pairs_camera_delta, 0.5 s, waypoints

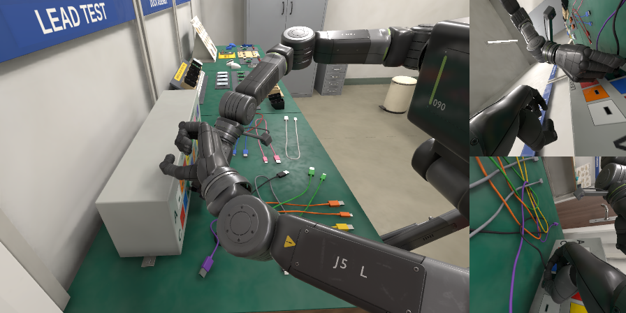R -83 87 592, -55 69 48, 3 59 -81, 0, tips 18 42 107, 19 53 108, 6 46 62, -10 43 55, -22 42 51. L -116 -14 434, -92 -16 36, -35 76 -54, 9, tips 18 -30 107, 18 -64 108, 6 -44 74, -10 -41 66, -21 -39 59. Base. Camera 431, -2 -83 -56

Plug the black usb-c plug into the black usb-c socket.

R: position x=+1 y=+2 z=-4 rotation rx=+5.5 ry=-0.2 rz=+0.0 grip=+1 thumb thumb_x=+3 thumb_y=+22 thumb_z=-17 index index_x=+5 index_y=-22 index_z=-17 middle middle_x=+0 middle_y=+0 middle_z=-2 ring ring_x=+0 ring_y=+1 ring_z=-2 little little_x=+0 little_y=+1 little_z=-2 | L: position x=+0 y=+0 z=+0 grip=-1 thumb thumb_x=+0 thumb_y=-1 thumb_z=+0 index index_x=+0 index_y=+1 index_z=-1 middle middle_x=+0 middle_y=+0 middle_z=+0 ring ring_x=+0 ring_y=+0 ring_z=+0 little little_x=+0 little_y=+0 little_z=+0 | base forward=+0 left=+0 turn_left=+0.0
